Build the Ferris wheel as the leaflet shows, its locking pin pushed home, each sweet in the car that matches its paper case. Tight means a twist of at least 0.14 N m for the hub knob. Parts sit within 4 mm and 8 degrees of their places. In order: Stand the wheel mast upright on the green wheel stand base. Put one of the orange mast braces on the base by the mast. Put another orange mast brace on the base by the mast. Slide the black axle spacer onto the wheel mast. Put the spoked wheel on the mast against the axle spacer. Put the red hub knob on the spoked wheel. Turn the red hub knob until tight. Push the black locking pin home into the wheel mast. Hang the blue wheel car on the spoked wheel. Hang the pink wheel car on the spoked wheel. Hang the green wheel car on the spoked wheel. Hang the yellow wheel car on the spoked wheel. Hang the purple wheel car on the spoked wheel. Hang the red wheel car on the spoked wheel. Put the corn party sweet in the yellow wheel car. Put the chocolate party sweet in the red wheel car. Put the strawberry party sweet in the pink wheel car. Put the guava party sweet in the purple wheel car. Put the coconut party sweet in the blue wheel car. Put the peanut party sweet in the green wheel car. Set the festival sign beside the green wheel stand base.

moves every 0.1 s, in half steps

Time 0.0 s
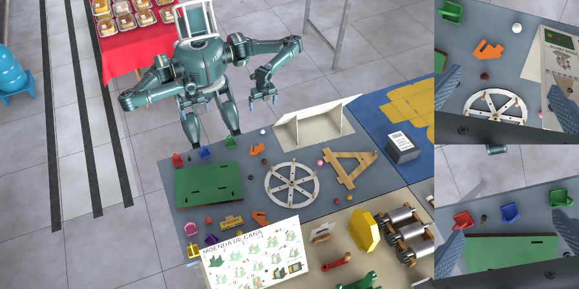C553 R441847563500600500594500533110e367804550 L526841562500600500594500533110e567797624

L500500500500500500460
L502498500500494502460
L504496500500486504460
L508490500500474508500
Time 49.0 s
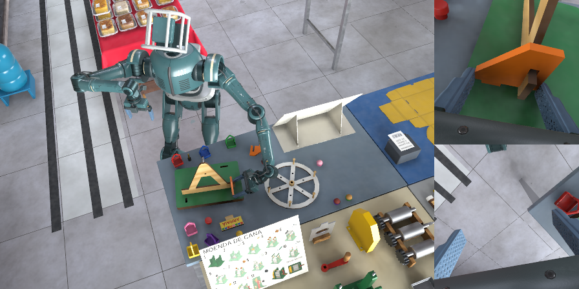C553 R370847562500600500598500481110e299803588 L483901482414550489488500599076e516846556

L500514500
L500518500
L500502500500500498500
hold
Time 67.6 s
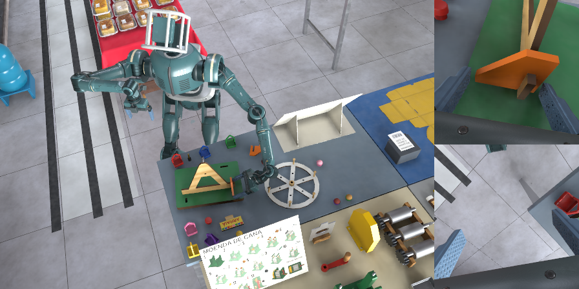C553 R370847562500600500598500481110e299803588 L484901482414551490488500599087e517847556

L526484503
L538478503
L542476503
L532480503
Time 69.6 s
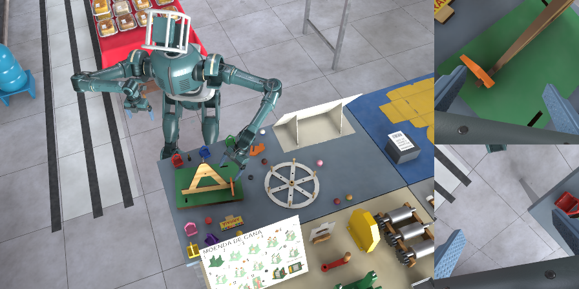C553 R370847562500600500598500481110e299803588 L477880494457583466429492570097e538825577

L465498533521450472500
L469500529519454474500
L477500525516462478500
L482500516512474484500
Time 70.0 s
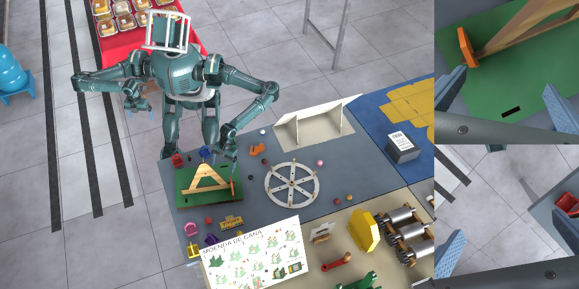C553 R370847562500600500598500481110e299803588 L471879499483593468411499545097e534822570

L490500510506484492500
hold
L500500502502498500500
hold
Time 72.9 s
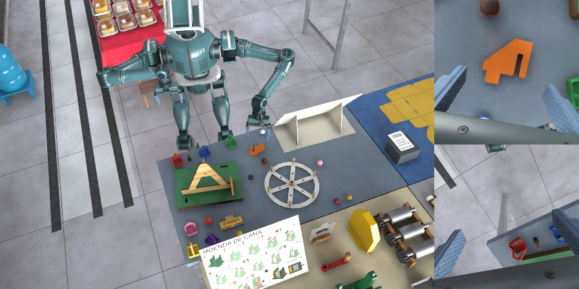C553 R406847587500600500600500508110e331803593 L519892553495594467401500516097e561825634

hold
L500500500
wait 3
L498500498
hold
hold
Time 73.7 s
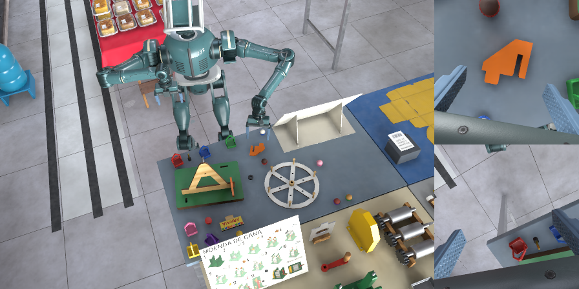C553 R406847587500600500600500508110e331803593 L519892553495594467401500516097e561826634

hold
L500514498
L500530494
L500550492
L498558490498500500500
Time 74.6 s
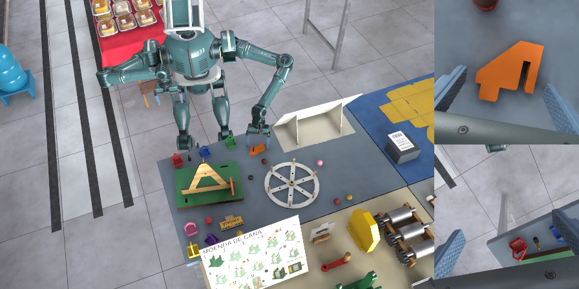C553 R406847587500600500600500508110e331803593 L519907550495594466401500516097e558831629

L498516496
hold
hold
L502498500500500500460
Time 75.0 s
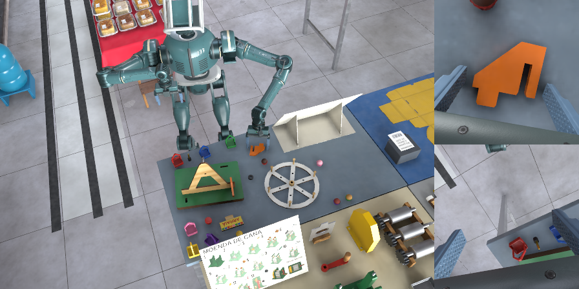C553 R406847587500600500600500508110e331803593 L518909549495594466401500516097e558832628

L502498500500500500460
L500500500500500500460
L500500500500500500460e500492498
L500500500500500500460
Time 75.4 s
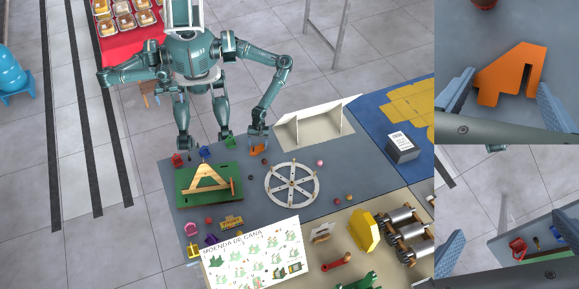C553 R406847587500600500600500508110e331803593 L519909549495594466401500516076e558831628

L500500500500500500490
L500500500500500500490
L500500500500500500490
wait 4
R502496496504508500460 L500486500
R506494492508518502460 L498470500
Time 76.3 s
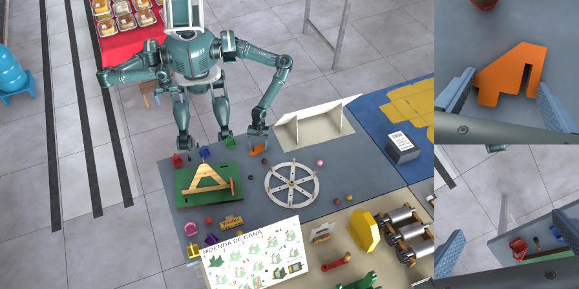C553 R406847587500600501600500506107e331803593 L518908549495594466401500516076e558830628

R510488486514530502460 L492448498500502502500
R514484480520540502460 L480434496498506506500
R517478474526552501460 L460422493496510512500
R521476472530560503460 L440414493492516518500
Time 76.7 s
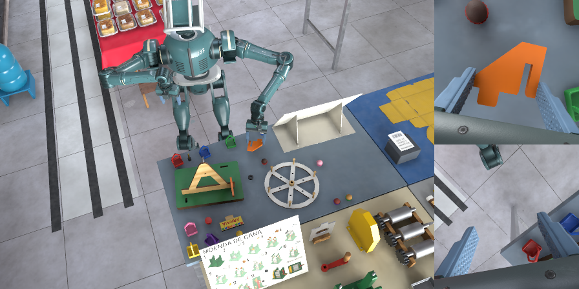C553 R409844583501599515597502478071e335803591 L514895549489593465402496519076e559827630

R523474469532564503462e528490487 L426406492490520522500
R525474467532564503500e526488489 L416402492491524524500
R525472465530564503500 L412400490491524524500
R525472465530564503500 L414400490491524524500
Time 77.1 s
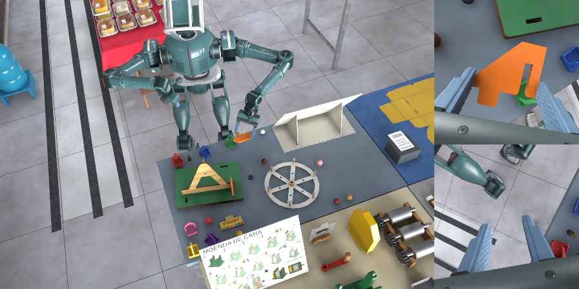C553 R414838576510593535577515438035e341801588 L497875547469587462408483535076e559824628

R527472465530564503500e510500496 L414400490491524524500e487480476
R527472465530566503500e516498494 L414400490491524526500e487478472
R529472463530566503500e514500494 L414398492489522526500
R529472461530564501500e512498496 L416400492489522526500
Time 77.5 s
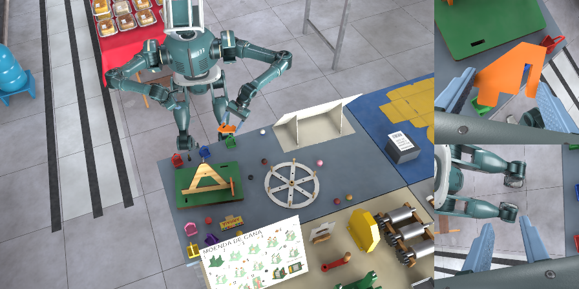C553 R420832569527584546541533415033e344801587 L479854545448577463420470552076e555819623

R529472461532564501500 L416398492491522524500
R529470461532566503500 L418402494491522524500
R529470459532566503500 L428414494490520522500
R529470457530566503500 L444430495492516518500
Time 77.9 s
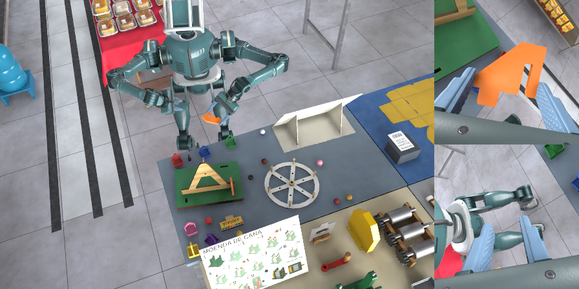C553 R426825561548574547500554416033e346800586 L463834543430564467435462566076e550817615

R529472455530566503500 L460452497494512512500
R527472455530564503500 L474468499496508508500
R527472457532564501500e496484506 L488486498
R527472455532566503500 L496494500
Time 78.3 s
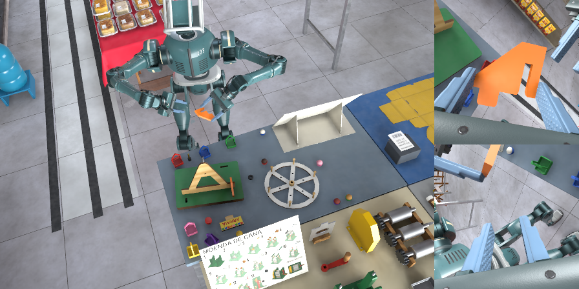C553 R432819551566566536464570439033e346798587 L457826543424559470441460571076e547817611

R525472453530566503500
R525474453530564503500
R521478460526556501500
R517480468522546502500
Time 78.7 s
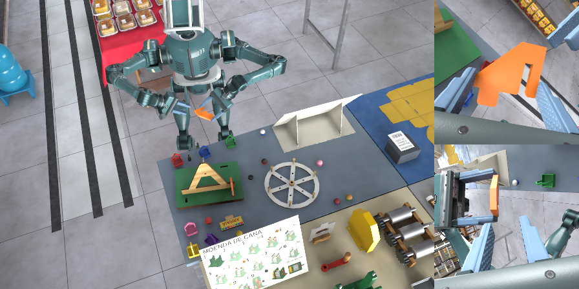C553 R437814542577562517443578476033e345794588 L456826543425558470441460571076e547816611

R511486476516534502500
R508490484510522502500
R504496492504510500500
hold
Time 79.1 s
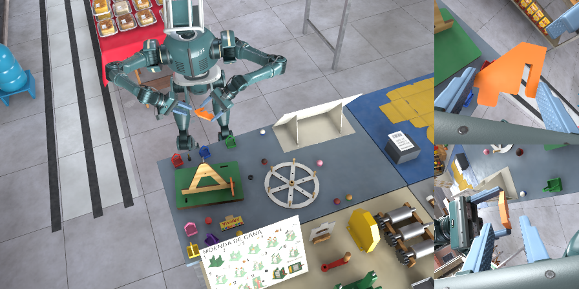C553 R439812538579561509439579494033e346792589 L457826543425559470441460570076e547816611

hold
R500500500500500500500
R502502502
R510506502
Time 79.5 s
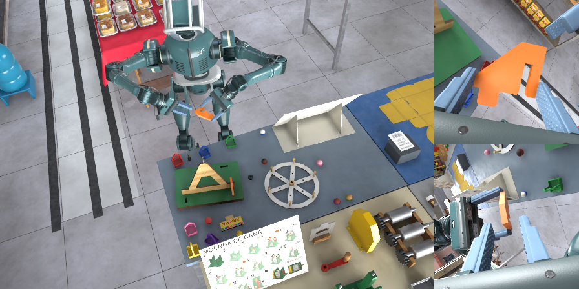C553 R439812539579561509439579494033e346792589 L457826543425559470441460570076e547816611

R518510504
R526514503
R528516503
R528518503
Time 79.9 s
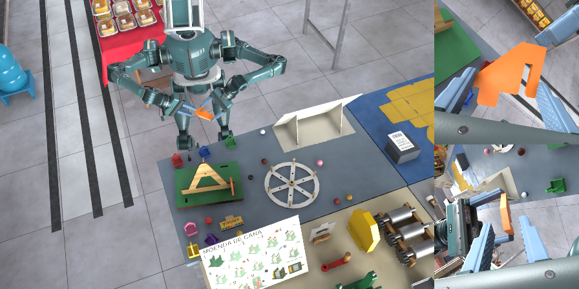C553 R444815539579561509439579494033e348792588 L457826543425559470441460570076e547816611

R526518503
R522516504
R516514502
R510508502
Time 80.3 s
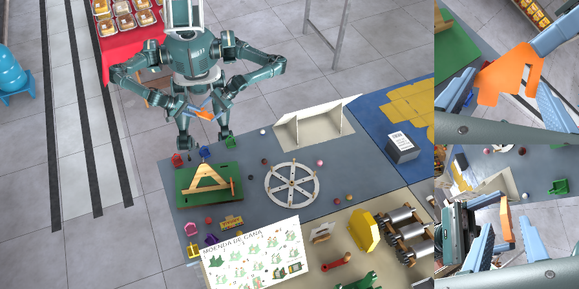C553 R448818540579561509439579494033e350793587 L457826543425559470441460570076e547816611

hold
hold
R498500500500500498467
R498500498
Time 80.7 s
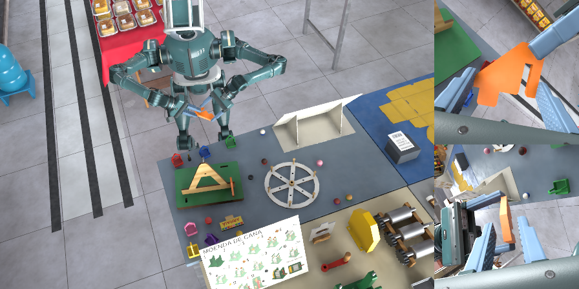C553 R449818540579560509440580494024e350794587 L457826543425559470441460570076e547816611

R500500498
hold
hold
hold
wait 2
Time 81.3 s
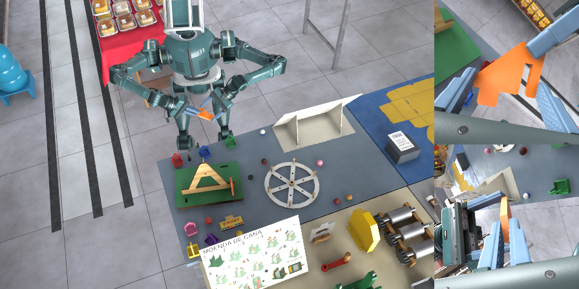C553 R449818540579560509440580494008e350794587 L457826543425559470441460570076e547816611

L500500500500500500517
hold
hold
hold
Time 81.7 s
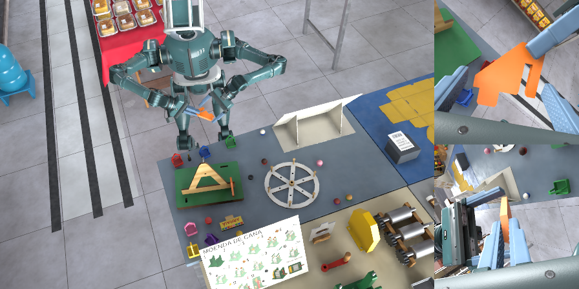C553 R449818540579560509440580494008e350794587 L457826543425559470441460570093e547816611

L506496502
L514490506
L526478509
L538470513
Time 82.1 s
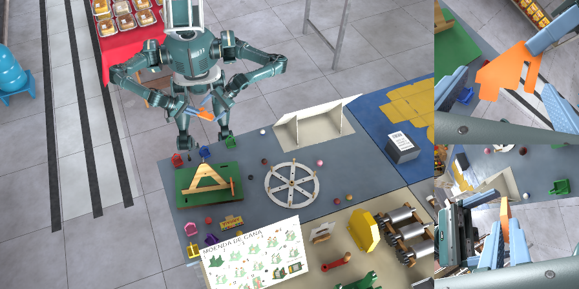C553 R449818540579560509440580494008e350794587 L459824544425558470441460570093e548816613

L538470513
L532476513
R498494496500502502500 L518488508
R494484488496502504500 L508494504
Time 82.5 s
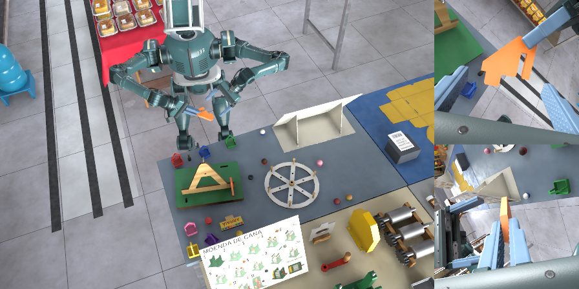C553 R449818539579561508440580494008e351794587 L466819546425559470441460570093e551815617

R487472472490504510500e518472508
R479462452484508516500e530462507
R468472427476512523500e538464505
R456498403469516531500
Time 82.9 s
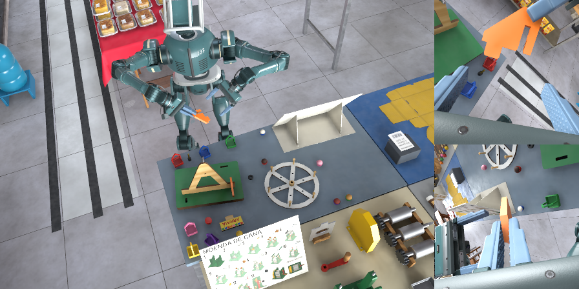C553 R445811530572569497431572489008e356787588 L466819547425559470441460570093e551815617

R450534391465518535500
R452560395465518535500
R454582403467516531500
R458592411471514529500
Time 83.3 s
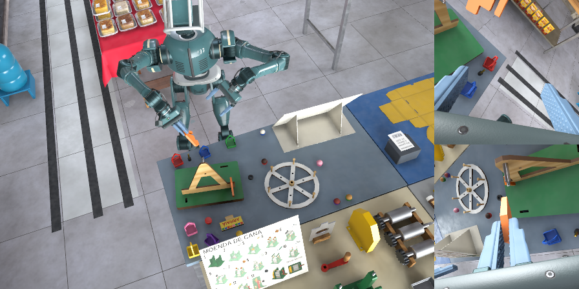C553 R435822509553580471415550484008e363788586 L466819547425559470441460570093e551815617

R462600421473514527500
R464606427475512525500
R467610435476510521500
R471612443478510518500
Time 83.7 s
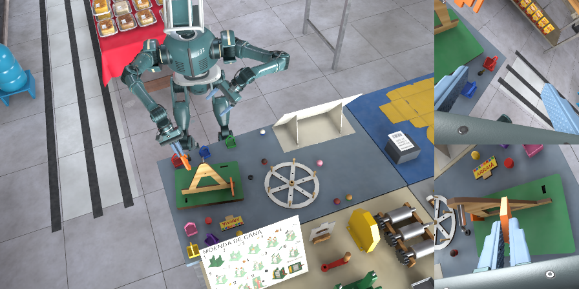C553 R428840494537581455407534484008e367795582 L466819547425559470441460570093e551815617

R475616451482510516500e518560480
R479616456484508516500e518572480
R483608464486506512500e516576480
R487590472488504508500
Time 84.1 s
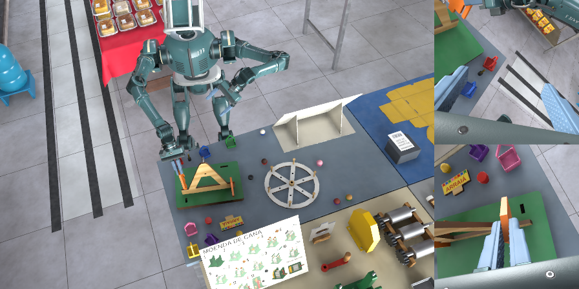C553 R423865483523578442403520487008e371808578 L466819546425559470441460570093e551815617

R490572480492504506500
R494546488496502504500
R496526494498502504500
hold
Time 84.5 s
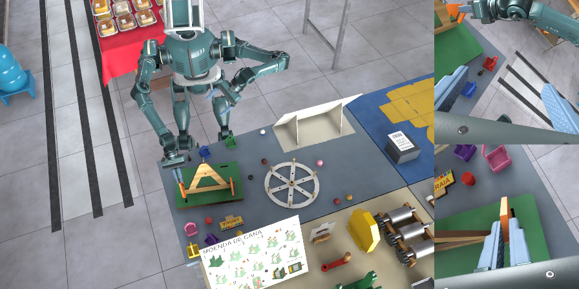C553 R421876480520576438402516488008e374816577 L466819547425559470441460570093e551815617

R500504500
hold
hold
hold
hold
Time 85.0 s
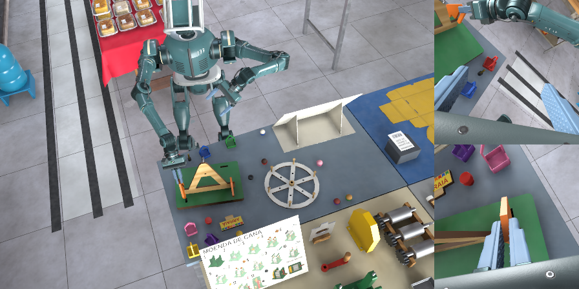C553 R421877480519576438402515489008e375816577 L466819547425559470441460570093e551815617

R504502498498500498500
R506504494
R506508494498498498500
R504508496
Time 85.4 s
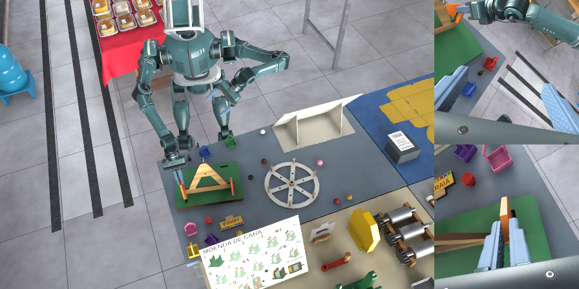C553 R422878479520575437402516488008e375817577 L466819547425559470441460570093e551815617

R502510498498500498500
R500510498
R500512500
R500512500
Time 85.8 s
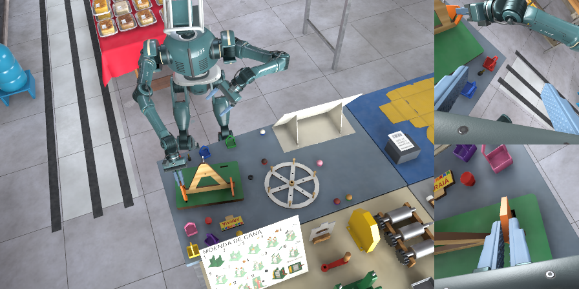C553 R422880479521575437402517488008e376819577 L466819547425559470441460570093e551815617

R500512500
R500512500
R500512500
R500512500
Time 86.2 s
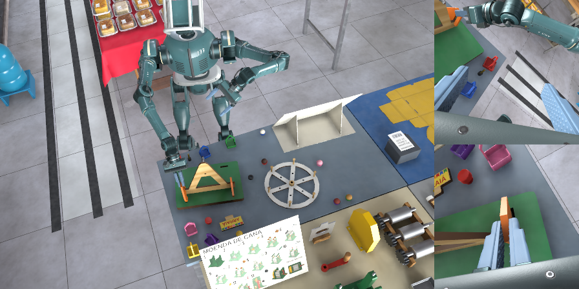C553 R422882479521575437402517488008e376821577 L466819547425559470441460570093e551815617

R500508500
R500504500
R500502500
R500504500
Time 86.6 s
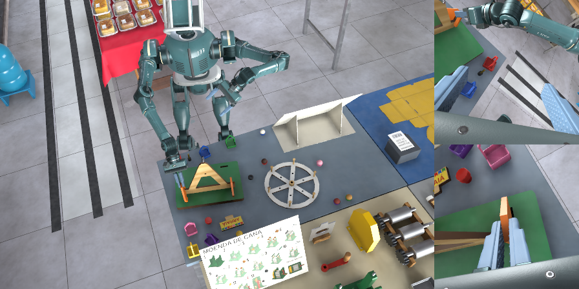C553 R422883478521575437402517488008e376821577 L466819547425559470441460570093e551815617

hold
R500504500
R500506500
R500500500
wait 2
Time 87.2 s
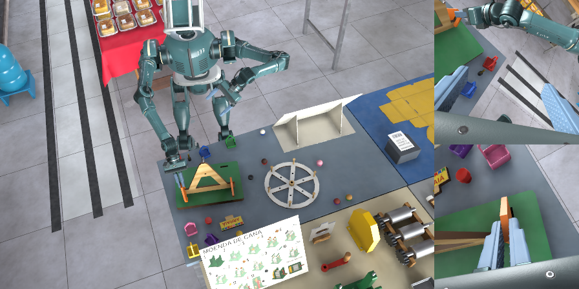C553 R422884478521574437402517488008e376822577 L466819547425559470441460570093e551815617

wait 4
R498500500500500502500
R496500498
R494500498500500502500
R496502500e494508500 Le500500500
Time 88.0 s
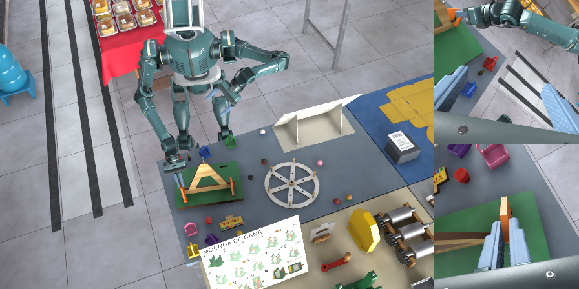C553 R421884478520575437402516488008e376822577 L466819547425559470441460570093e551815617

R498502500500500504500e500508498
R504504500498500510500e512504500
R506502500498500514500
R508504500498500514500
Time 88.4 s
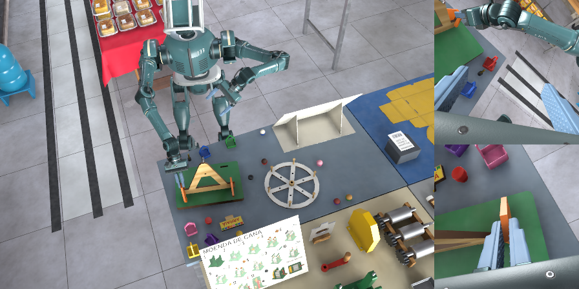C553 R422884478515575436401510488008e378823577 L466819547425559470441460570093e551815617

R508504500498500512500
R508506500498500512500e520512502 Le500502500
R506510500498500510500
R504514500500500506500
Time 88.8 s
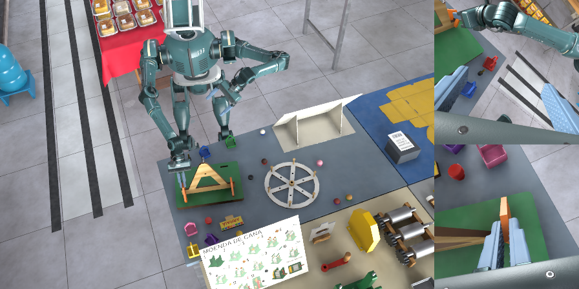C553 R424885479509576435401501488008e382824577 L466819547425559470441460570093e551815617

R502512498
R502508500
R502512500
R502512500
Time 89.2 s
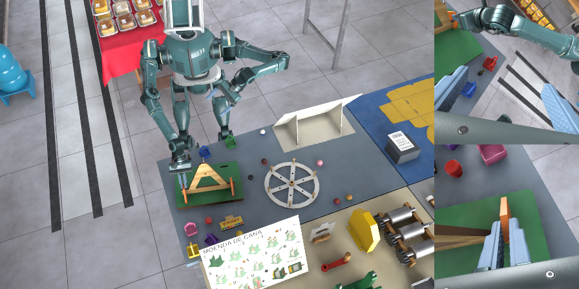C553 R424887479508576435401500488008e384826577 L466819547425559470441460570093e551815617

R500510500
R500508500
R500508500
hold
